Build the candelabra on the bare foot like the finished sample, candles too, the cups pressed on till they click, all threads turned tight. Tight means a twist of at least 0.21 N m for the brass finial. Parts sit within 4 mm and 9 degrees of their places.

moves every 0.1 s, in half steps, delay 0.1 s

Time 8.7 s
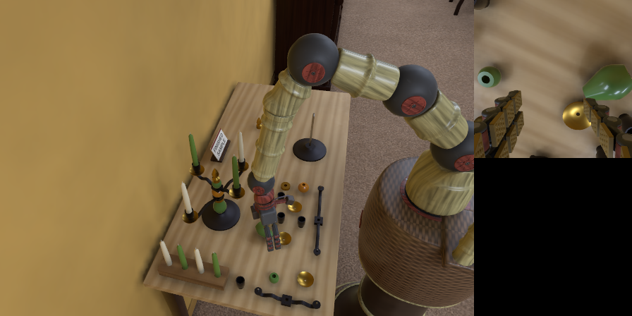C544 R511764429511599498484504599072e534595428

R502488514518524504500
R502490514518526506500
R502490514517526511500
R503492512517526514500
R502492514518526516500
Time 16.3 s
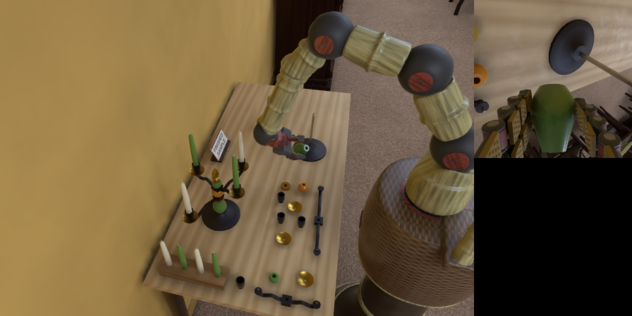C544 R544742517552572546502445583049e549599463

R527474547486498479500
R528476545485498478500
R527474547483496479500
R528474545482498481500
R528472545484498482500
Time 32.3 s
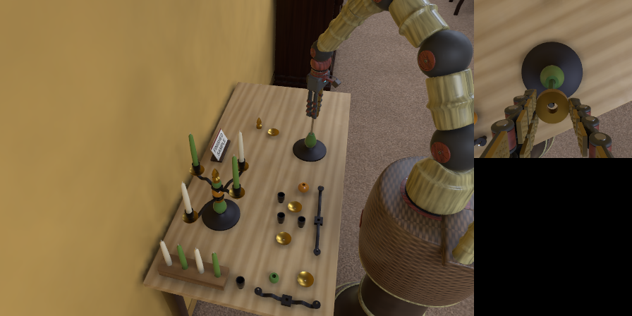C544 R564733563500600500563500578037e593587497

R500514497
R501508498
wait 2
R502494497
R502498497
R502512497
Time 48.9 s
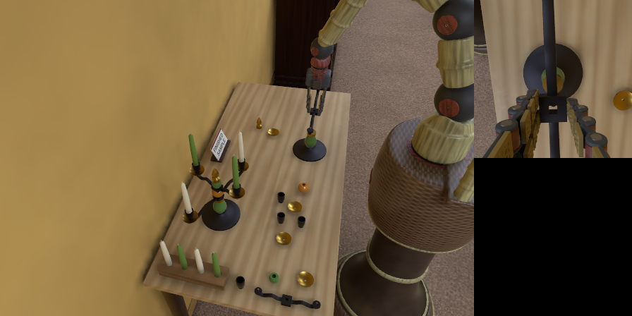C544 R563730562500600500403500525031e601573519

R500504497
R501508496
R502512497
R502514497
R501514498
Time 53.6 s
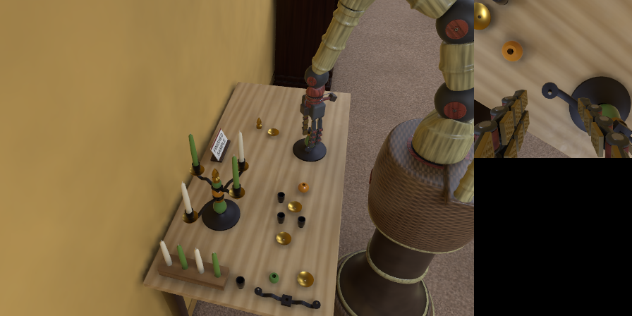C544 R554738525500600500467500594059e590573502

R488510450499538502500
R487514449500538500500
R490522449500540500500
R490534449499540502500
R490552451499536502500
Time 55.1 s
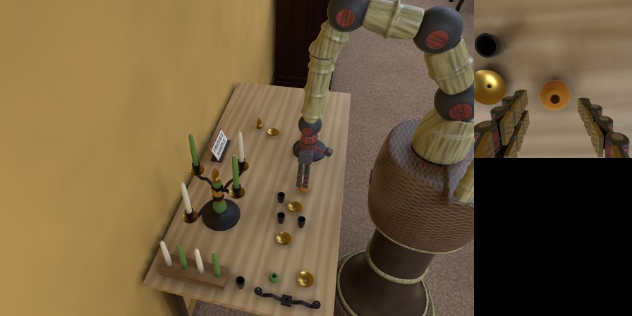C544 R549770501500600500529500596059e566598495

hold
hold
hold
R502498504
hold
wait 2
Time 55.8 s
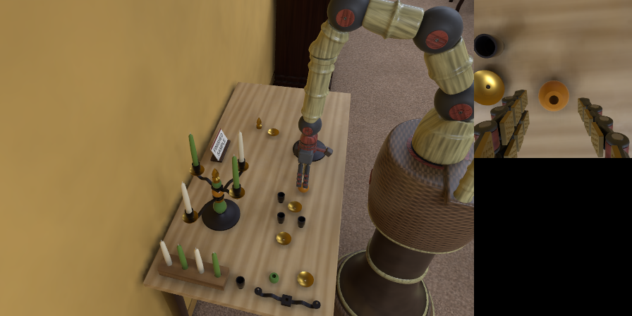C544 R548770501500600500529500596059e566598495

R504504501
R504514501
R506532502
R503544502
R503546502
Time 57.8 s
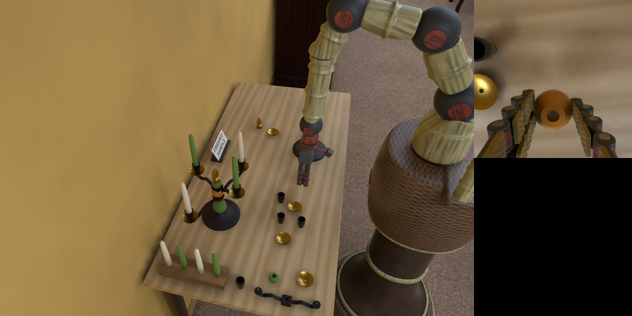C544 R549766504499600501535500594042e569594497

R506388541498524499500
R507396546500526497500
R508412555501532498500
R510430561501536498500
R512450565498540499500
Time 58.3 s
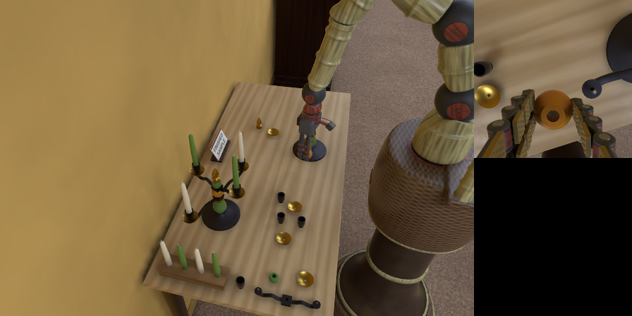C544 R551742516500600500558500582042e585576499

R511462567500542500500
R512468568500542500500
R512470568501540498500
R512470568501540498500
R512472565501540498500
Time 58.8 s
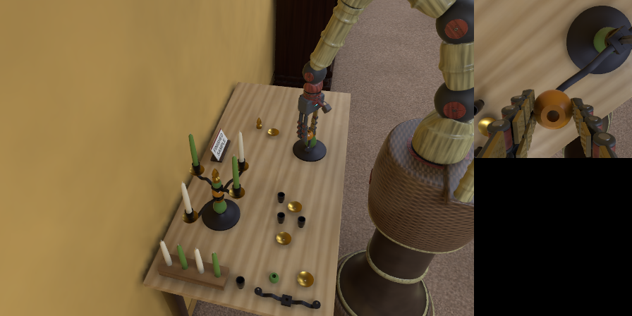C544 R554733536500600500585500552042e593572506

R512470565502540501500
R512472565502540501500
R512472565501540498500
R511472564501540498500
R509472566501540498500
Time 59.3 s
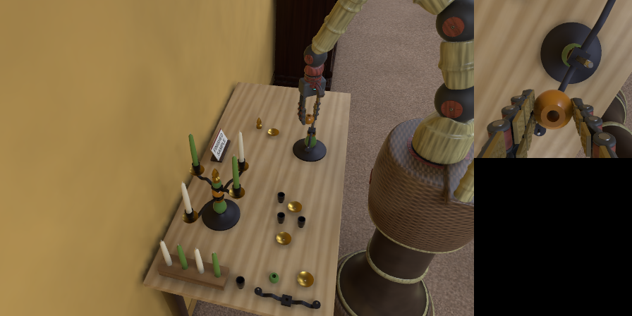C544 R556727553500600500598500518042e598571512

R512476563500540500500
R511484557502536501500
R510492549503532500500
R508500532501522498500
R502502520500514500500
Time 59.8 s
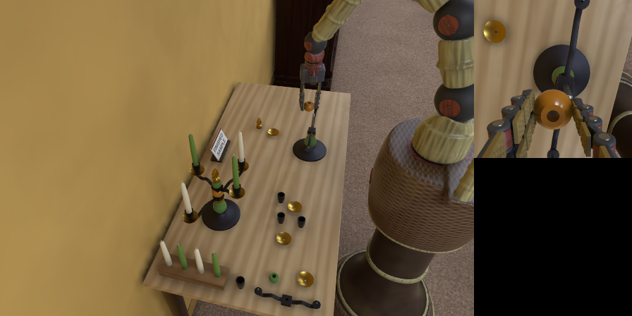C544 R558725566500600500600500492042e600573518

hold
R503498500
hold
hold
hold
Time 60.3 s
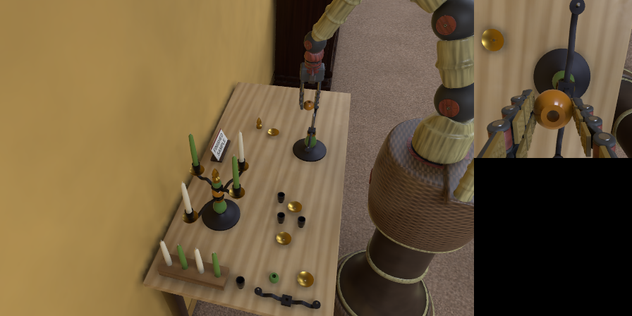C544 R558726567500600500599500489042e600573519

hold
R500496497
R499496494
hold
hold
hold
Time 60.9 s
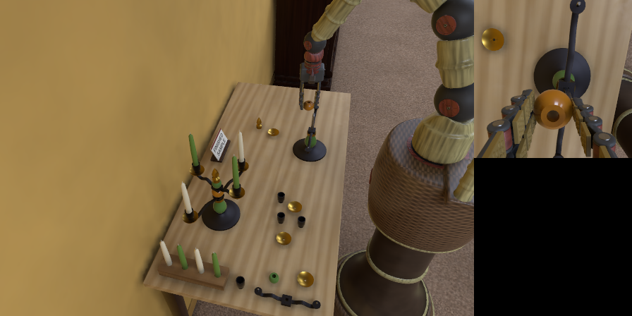C544 R557726567500600500599500489042e600573519

R510496490
R521498483
R527498478
R526500480
R520500485
R510504490
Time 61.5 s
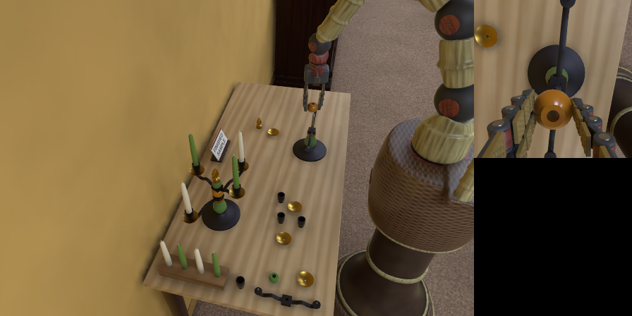C544 R563726563500600500599500489042e602571518

R504506495
R502508497
R501510498
R501510498
R501514496
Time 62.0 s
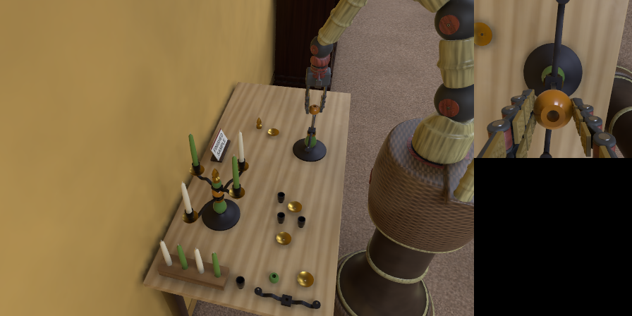C544 R563729563500600499599500489042e601573519

R501514496
R501516496
R501514498
R502510497
hold
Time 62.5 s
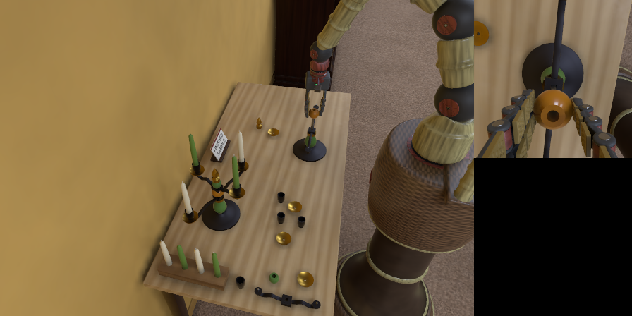C544 R563734563500600500599500489042e600576521

hold
R501494498
hold
hold
R502510497
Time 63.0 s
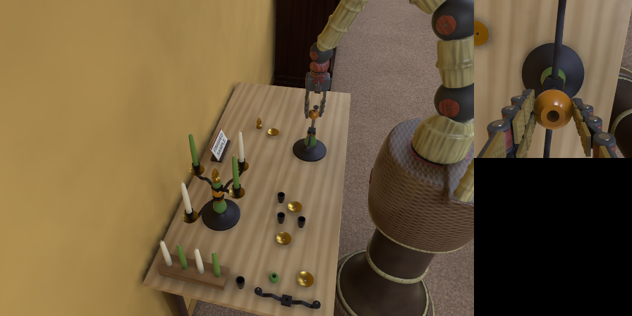C544 R563734563500600500599500489042e600576521

R502526497
R501550496
R500564497
R501562496
R502546497
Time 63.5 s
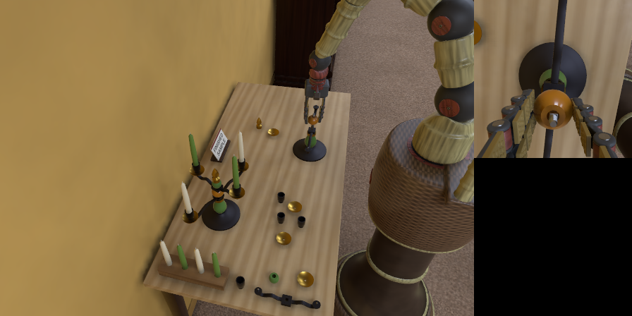C544 R563746563501600499599499489042e595585527

R502524497
R502510497502500501514
hold
hold
hold
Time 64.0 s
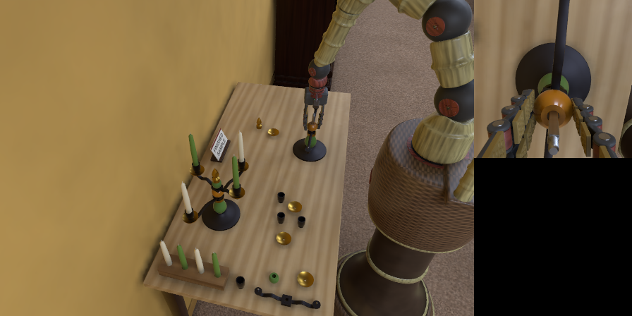C544 R563751563500600500599500489044e594588528

hold
hold
hold
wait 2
R501484498
R501468498
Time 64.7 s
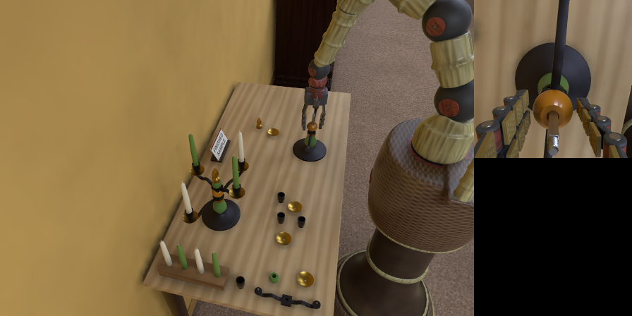C544 R563751563500600500599500489056e594587528

R500438497
R501416493
R496410482500496500500
R493426464500492500492
R484458436500486500500
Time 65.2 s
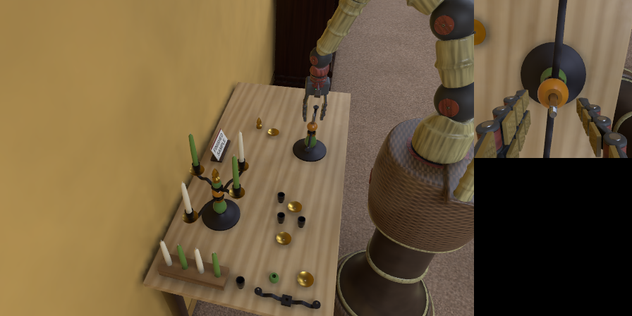C544 R563733559500600500600500492056e600574518

R478490411498480499500
R475512396498476499500
R474522391500476500500
R474524388500476500500
R475524386499474502500
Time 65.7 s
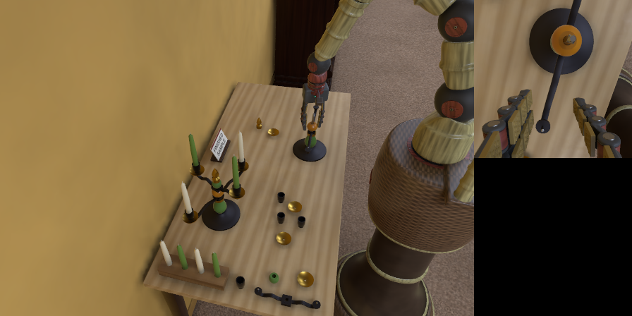C544 R557735537501600501600499510048e594572506

R475524386499474502500
R475526389499474502500
R475526389497474500500
R474526391497474500500
R473526389499476502500
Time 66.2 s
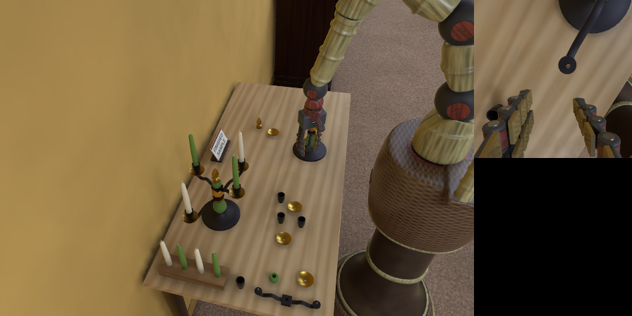C544 R551742508501600501595499532048e584575491

R474524388499476502500
R475524389497474500500
R475526389497474500500
R474526391498474503500
R474526391498474503500
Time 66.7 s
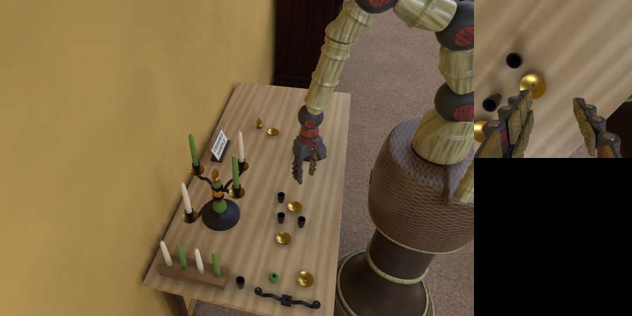C544 R544749479501600502585498553048e575581473

R474526391497474500500
R474526391497474500500
R474526391497476500500
R474524391497476500500
R474524391496474502500
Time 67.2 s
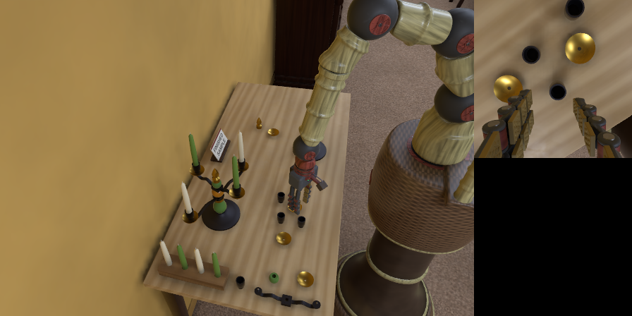C544 R537757448501600502569498572048e568588453

R474526391498474503500
R474526391499474502500
R473524389497474500500
R473524389497476500500
R474526391497476500500
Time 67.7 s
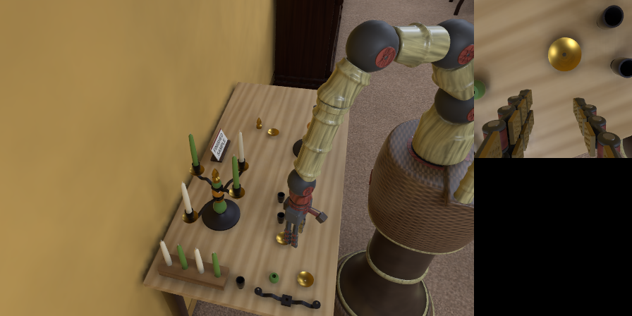C544 R531763422500600501553499585048e566597433

R474526391497474500500
R473524392497474500500
R475522396497476500500
R475522402498478503500
R481518417498480503500
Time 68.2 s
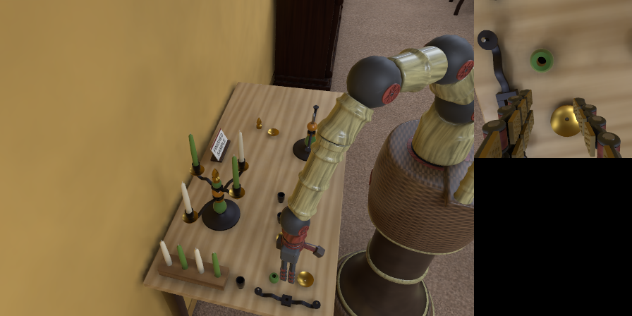C544 R524771391500600501532499595048e565608417

R487512436497484500500
R489506459497490500500
R495502478
R499498492499498502500
hold
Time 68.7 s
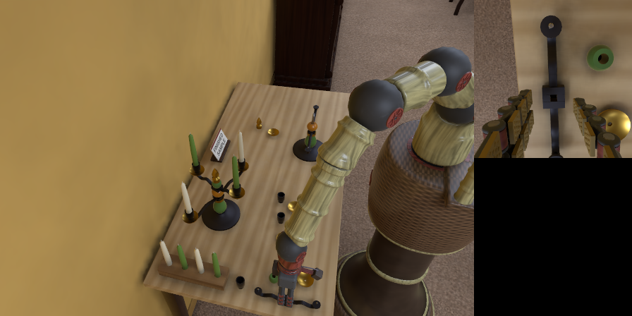C544 R522774381500600501524499597048e565613411

hold
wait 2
R503496502
R503496505
hold
hold
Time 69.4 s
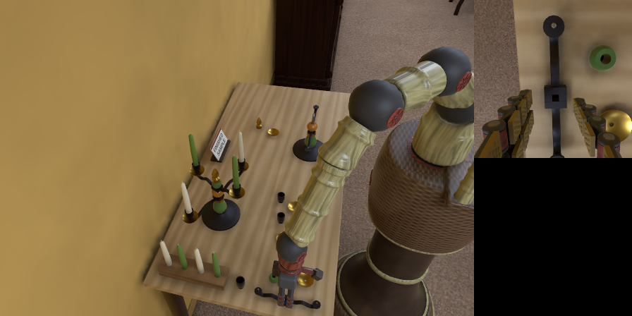C544 R522774381500600501523499597048e565613411

hold
R504502501
R503512502
R505526504500502500500
R505534504
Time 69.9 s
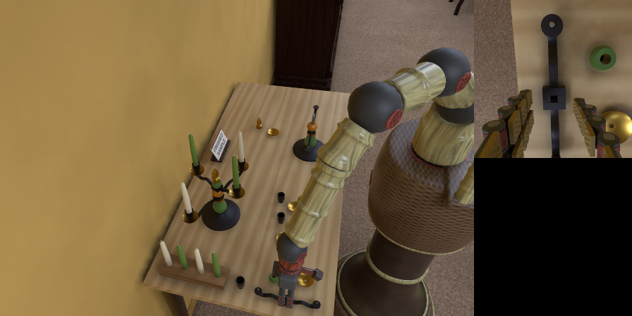C544 R522777382500600501524499597048e565616411

R505536504
R503532502499500502460
R502520501499500502460
R504508501500500500460
hold
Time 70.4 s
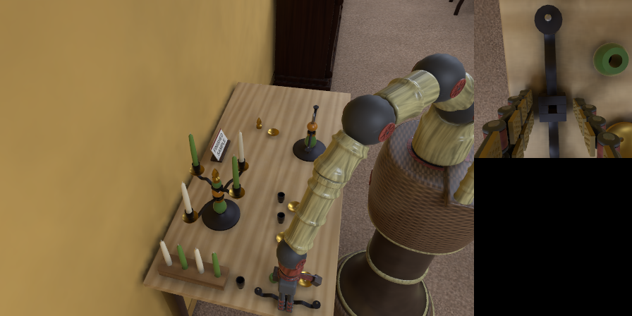C544 R522784382500600501524499597040e563622410

R504498501500500500460
R502496501499500502463
hold
hold
hold
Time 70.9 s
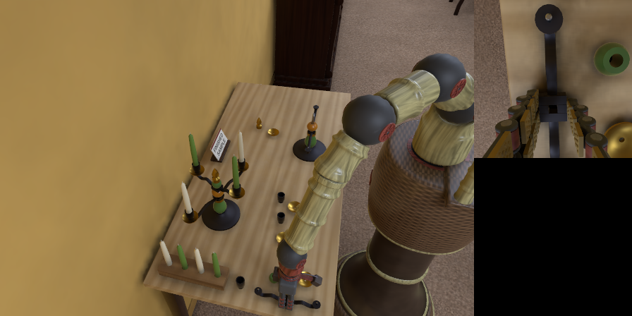C544 R522784382500600500524500597031e563622410

hold
R503484502500500500500
R504470508
R507450523
R513438545
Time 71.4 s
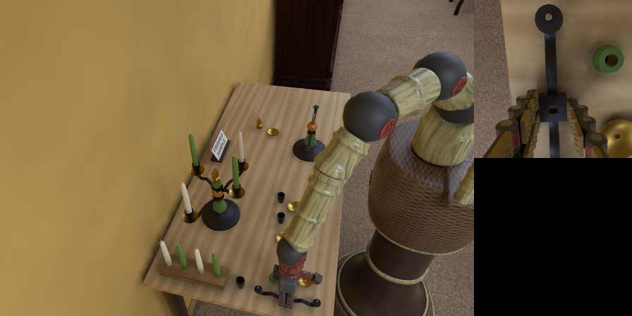C544 R523778385500600500524500597031e564617412

R517436572
R521444593
R526456607
R526464609
R527466611
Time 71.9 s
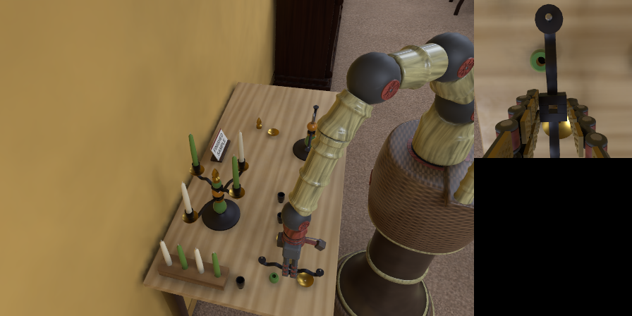C544 R527767407500600499524501597031e565602427

R526466612
R526464612
R526466612
R528466613
R528466613
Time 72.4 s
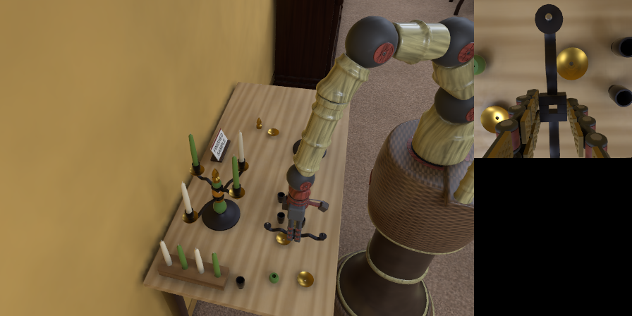C544 R533759436500600499524501597031e567591446

R526464612
R526464612
R526466612
R526466612
R526466612
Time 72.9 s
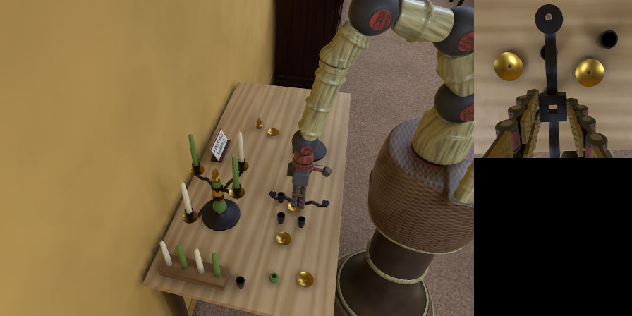C544 R539752465500600499524501597031e573583466

R526464612
R526464612
R525464614
R525466614
R525466614503502500500
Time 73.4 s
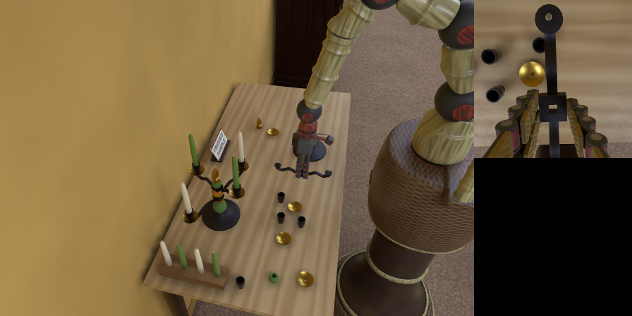C544 R545743494500600499524501597031e582577485

R525466614
R525466614
R525464614
R524464615
R524466615
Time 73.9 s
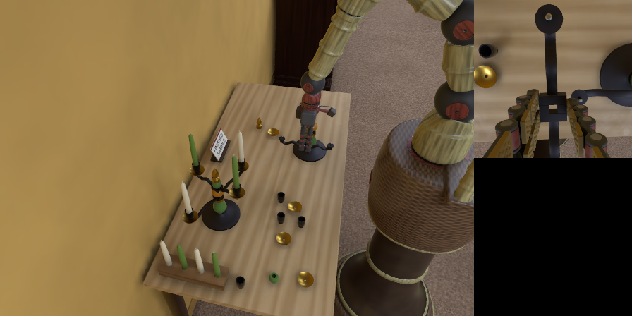C544 R551735526500600499525501597031e591573499

R525466614
R523466610
R524468603
R518472588
R514478570
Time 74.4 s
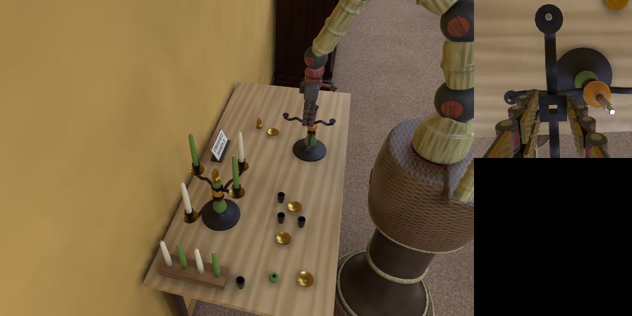C544 R556728551500600499525501597031e599572511

R508484545
R506488525
hold
R502494501500500500500
hold
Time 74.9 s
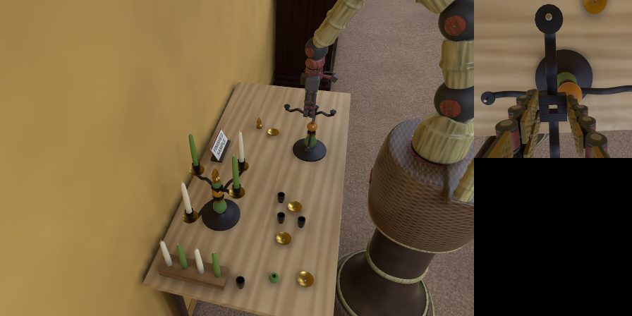C544 R557727556500600500525500597031e600572513

R501496498
hold
hold
R501494496
R501494493
hold
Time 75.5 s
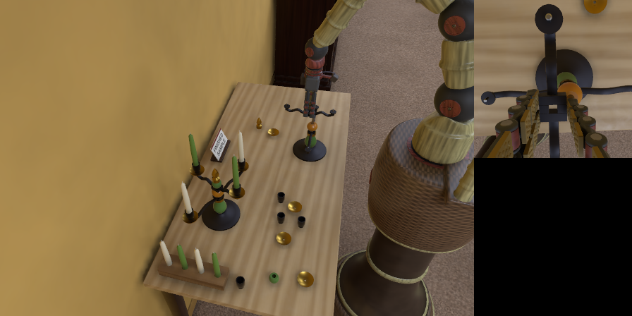C544 R557727556500600500525500597031e600572513

R501496496
hold
hold
R512496507
R524496519
R530498526
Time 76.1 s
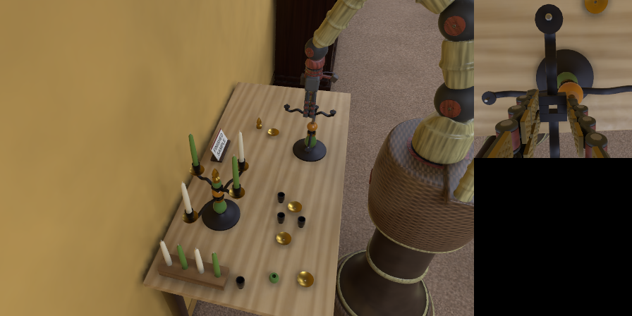C544 R558727557500600500525500597031e601572514

R529500525
R520502516
R512504507
R504506501
R502506497
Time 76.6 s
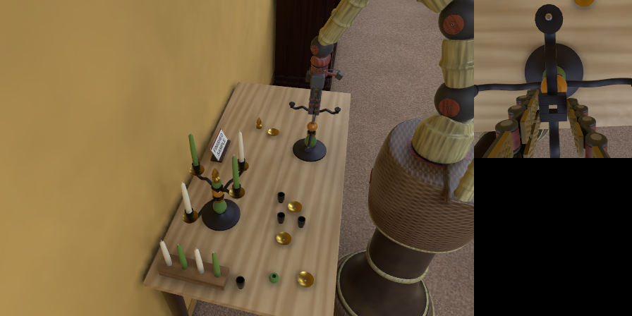C544 R563729562500600500525500597031e603573518

R501508496
R502510497
R501512498
R501512498
R501514496
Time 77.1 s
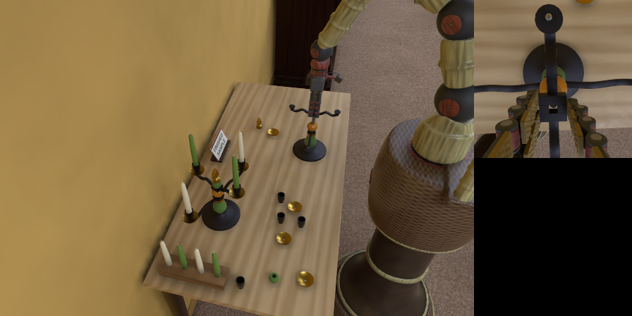C544 R563732562500600500525500597031e601576519

R501514496
R502508497
hold
R501496498
hold
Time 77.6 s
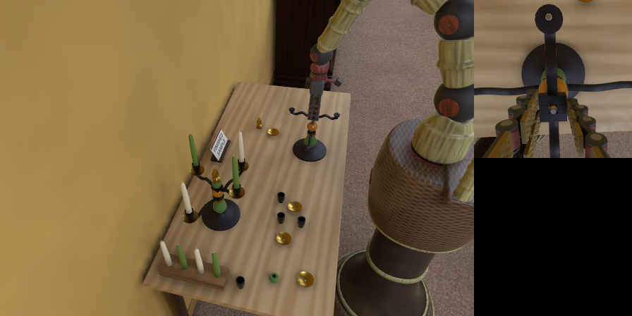C544 R563736562500600500525500597031e600577520

R501498496
R501508496
R501520498
R501530498
R501532498
R502522497
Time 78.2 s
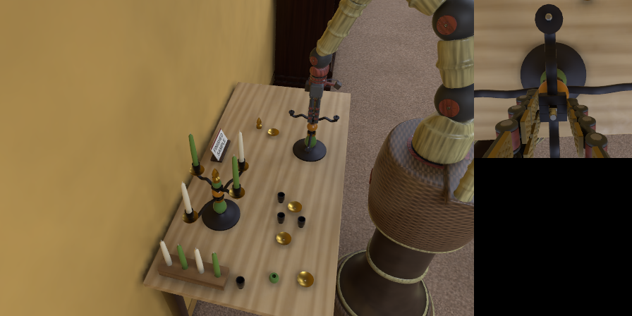C544 R563741562500600499525501597031e598582523

R502508497502500501513
R501498496
hold
hold
hold
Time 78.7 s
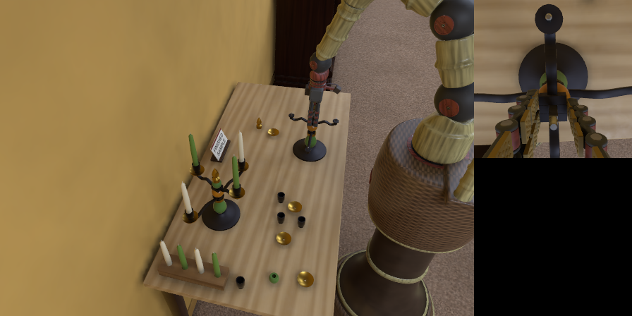C544 R563744562500600500525500597032e597583524

R501498498
hold
hold
hold
hold
R502482497
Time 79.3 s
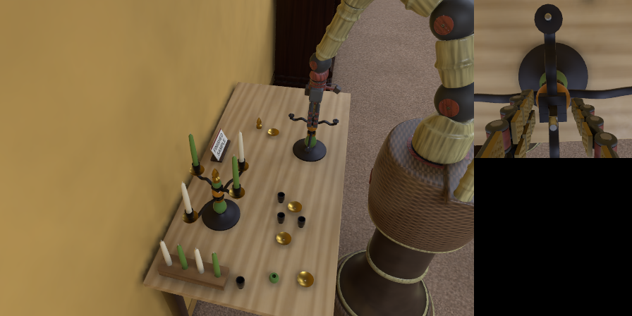C544 R563744562500600500525500597044e597583524

R501462496
R499432494
R497412488500498500505
R490414467
R483438441498496499500
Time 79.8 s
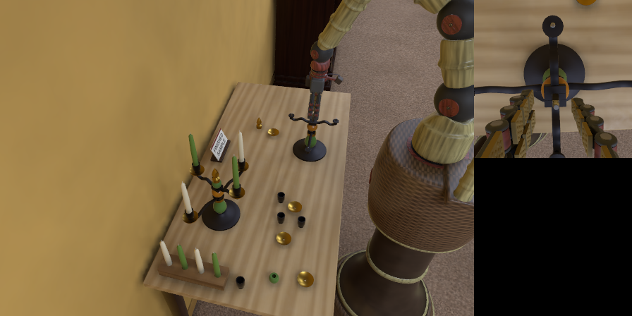C544 R562727558499600500524500597046e603572515

R473474415498496499500
R465502399500494500500
R465522389500494500500
R465528389498494499500
R467532390497494500500
